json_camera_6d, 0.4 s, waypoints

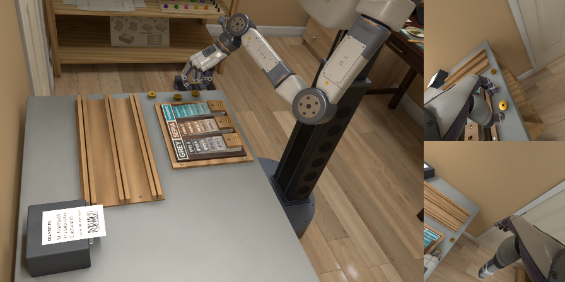R -109 -470 1043, -17 73 67, -94 8 -33, 96, tips 15 -12 123, 21 106 124, 4 106 125, -13 107 122, -28 104 102. L -46 -188 1219, -17 72 67, 92 -13 38, 47, tips 15 -15 125, 24 -78 126, 7 -77 126, -10 -40 66, -21 -39 60. Camera 731, 17 -73 -67
{"right": {"position": [-0.109, -0.470, 1.043], "rotation": [0.294, 0.683, -0.669, -0.941, 0.083, -0.329], "gripper": 0.096, "thumb": [0.015, -0.012, 0.123], "index": [0.021, 0.106, 0.124], "middle": [0.004, 0.106, 0.125], "ring": [-0.013, 0.107, 0.122], "little": [-0.028, 0.104, 0.102]}, "left": {"position": [-0.046, -0.188, 1.219], "rotation": [-0.360, -0.677, 0.642, 0.916, -0.128, 0.380], "gripper": 0.047, "thumb": [0.015, -0.015, 0.125], "index": [0.024, -0.078, 0.126], "middle": [0.007, -0.077, 0.126], "ring": [-0.010, -0.040, 0.066], "little": [-0.021, -0.039, 0.060]}}

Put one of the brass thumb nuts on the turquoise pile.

{"right": {"position": [-0.109, -0.470, 1.042], "rotation": [0.294, 0.683, -0.668, -0.941, 0.083, -0.329], "gripper": 0.096, "thumb": [0.015, -0.012, 0.123], "index": [0.021, 0.106, 0.124], "middle": [0.004, 0.106, 0.125], "ring": [-0.013, 0.107, 0.122], "little": [-0.028, 0.104, 0.102]}, "left": {"position": [-0.051, -0.168, 1.236], "rotation": [-0.360, -0.677, 0.642, 0.917, -0.128, 0.379], "gripper": 0.033, "thumb": [0.015, -0.022, 0.125], "index": [0.024, -0.069, 0.126], "middle": [0.007, -0.068, 0.126], "ring": [-0.010, -0.040, 0.066], "little": [-0.021, -0.039, 0.060]}}
